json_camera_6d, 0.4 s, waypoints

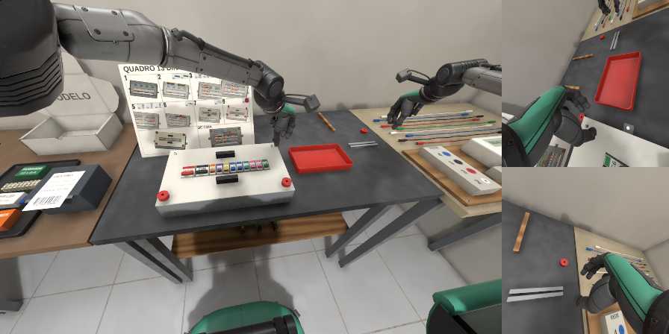R 527 -167 617, -3 70 72, 37 -66 66, 40, tips 15 19 124, 24 75 125, 6 74 125, -10 40 66, -21 39 59. L 97 -91 530, -2 70 71, -59 56 -57, 40, tips 15 -19 124, 23 -74 125, 6 -74 125, -10 -40 66, -22 -39 59. Base. Head -9 38. Camera 426, 2 -70 -72
{"right": {"position": [0.527, -0.167, 0.617], "rotation": [-0.928, -0.283, 0.242, 0.372, -0.658, 0.655], "gripper": 0.040, "thumb": [0.015, 0.019, 0.124], "index": [0.024, 0.075, 0.125], "middle": [0.006, 0.074, 0.125], "ring": [-0.010, 0.040, 0.066], "little": [-0.021, 0.039, 0.059]}, "left": {"position": [0.097, -0.091, 0.530], "rotation": [0.804, 0.438, -0.403, -0.595, 0.563, -0.574], "gripper": 0.040, "thumb": [0.015, -0.019, 0.124], "index": [0.023, -0.074, 0.125], "middle": [0.006, -0.074, 0.125], "ring": [-0.010, -0.040, 0.066], "little": [-0.022, -0.039, 0.059]}, "base": [0.000, 0.000, 0.000], "head": [-0.155, 0.665]}

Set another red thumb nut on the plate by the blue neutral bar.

{"right": {"position": [0.527, -0.167, 0.618], "rotation": [-0.928, -0.283, 0.243, 0.372, -0.658, 0.655], "gripper": 0.040, "thumb": [0.015, 0.020, 0.124], "index": [0.024, 0.075, 0.125], "middle": [0.006, 0.074, 0.125], "ring": [-0.010, 0.040, 0.066], "little": [-0.021, 0.039, 0.059]}, "left": {"position": [0.096, -0.091, 0.531], "rotation": [0.804, 0.437, -0.404, -0.595, 0.563, -0.574], "gripper": 0.040, "thumb": [0.015, -0.019, 0.124], "index": [0.023, -0.073, 0.125], "middle": [0.006, -0.074, 0.125], "ring": [-0.010, -0.040, 0.066], "little": [-0.021, -0.039, 0.060]}, "base": [0.058, 0.002, 0.001], "head": [-0.154, 0.664]}
